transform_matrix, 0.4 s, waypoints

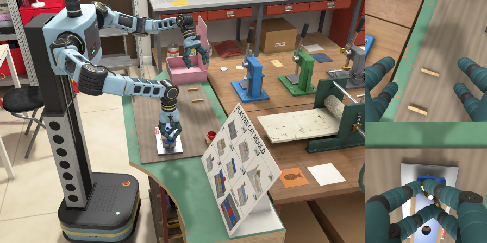R 491 -299 947, 0 1 -100, -96 -28 0, 0, tips 16 -11 131, 19 4 130, -19 10 131, -19 3 126. L 585 147 1067, 32 -48 -82, -83 -56 0, 75, tips 19 46 131, 19 -45 131, -19 -45 131, -19 45 131. Base. Camera 672 -1584 1903, -8 82 -57, 100 8 -2
right matrix: 0.277 -0.961 0.000 0.491 -0.961 -0.277 0.007 -0.299 -0.006 -0.002 -1.000 0.947; gripper: 0.000; thumb: 0.016 -0.011 0.131; index: 0.019 0.004 0.130; middle: -0.019 0.010 0.131; ring: -0.019 0.003 0.126
left matrix: 0.460 -0.828 0.320 0.585 -0.676 -0.560 -0.478 0.147 0.576 0.004 -0.818 1.067; gripper: 0.075; thumb: 0.019 0.046 0.131; index: 0.019 -0.045 0.131; middle: -0.019 -0.045 0.131; ring: -0.019 0.045 0.131
base: 0.000 0.000 0.000

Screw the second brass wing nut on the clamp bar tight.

right matrix: 0.064 -0.998 -0.003 0.487 -0.998 -0.064 -0.006 -0.304 0.005 0.003 -1.000 0.947; thumb: 0.019 0.018 0.114; index: 0.019 -0.026 0.107; middle: -0.019 -0.028 0.103; ring: -0.019 0.026 0.106
left matrix: 0.459 -0.828 0.322 0.584 -0.677 -0.561 -0.476 0.146 0.575 0.001 -0.818 1.068; middle: -0.019 -0.046 0.131
